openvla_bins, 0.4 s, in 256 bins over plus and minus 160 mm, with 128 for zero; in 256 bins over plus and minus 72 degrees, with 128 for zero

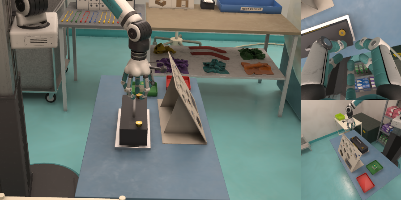R -50 -25 1642, -4 89 46, -94 12 -33, 39, tips 0 -28 147, 26 -8 146, 16 22 146, -16 22 146, -26 -8 146. Base. Camera 1802, 4 -89 -45

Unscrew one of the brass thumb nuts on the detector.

129 123 133 127 128 128 63 128 128 128 128 128 128 128 128 128 128 128 128 128 128 128 142 156 128
